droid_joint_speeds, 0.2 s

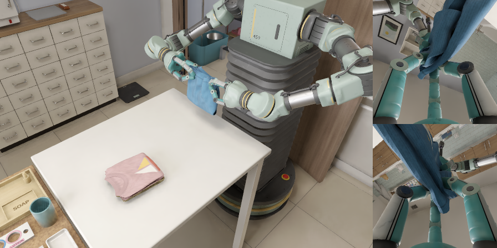R joints 39 39 -31 106 -81 71 76, 464 -61 1071, 0 99 -14, -51 12 85, 4, tips 0 -5 145, 16 7 147, -6 5 144. L joints 100 47 -125 107 16 42 10, 463 41 1071, 0 -99 -15, 50 13 -85, 4, tips 0 5 144, 16 -6 147, -6 -5 144. Torso joints 389. Base. Camera 1125 642 1642, -51 -57 -65, -75 67 0

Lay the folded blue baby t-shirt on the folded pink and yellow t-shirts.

[0.17, -0.03, -0.01, -0.07, 0.01, 0.05, 0.08, 1.00, 0.000, 0.000, 0.000, 0.000, 0.000, 0.000, 0.000, 0.000, 0.000, 0.16, -0.05, -0.08, -0.09, 0.06, 0.15, 0.02, 1.00, 0.000, 0.000, 0.000, 0.000, 0.000, 0.000, 0.000, 0.000, 0.000, 0.007, 0.000, 0.000, 0.00]
